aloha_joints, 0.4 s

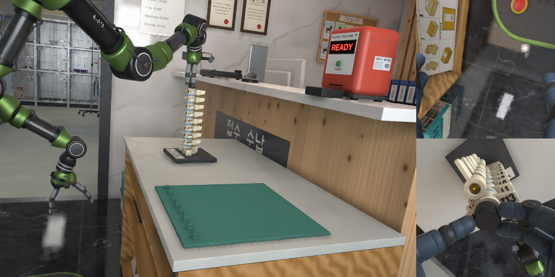R joints -36 50 73 18 -87 156, 610 210 1042, 0 0 -100, -42 -91 0, 20, tips 0 -19 127, 12 20 130, -12 18 131. L joints 4 -33 92 0 -85 0, 165 227 548, 24 2 -97, -97 -7 -24, 126, tips 0 75 145, 12 -74 147, -12 -74 147. Torso joints 583. Base. Camera 172 -1076 1118, 38 90 -21, 93 -36 9
[0.067, -0.583, 1.610, 0.003, -1.477, 0.007, 1.00, 0.000, 0.075, 0.145, 0.012, -0.074, 0.147, -0.012, -0.074, 0.147, -0.632, 0.867, 1.281, 0.320, -1.516, 2.724, 0.16, 0.000, -0.019, 0.127, 0.012, 0.020, 0.130, -0.012, 0.018, 0.131, 0.583, 0.000, 0.000, 0.000]

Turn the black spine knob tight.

[0.067, -0.583, 1.610, 0.003, -1.477, 0.007, 1.00, 0.000, 0.075, 0.145, 0.012, -0.074, 0.147, -0.012, -0.074, 0.147, -0.581, 1.028, 0.955, 0.717, -1.823, 1.906, 0.17, 0.000, -0.018, 0.127, 0.012, 0.022, 0.129, -0.012, 0.020, 0.131, 0.583, 0.000, 0.000, 0.000]
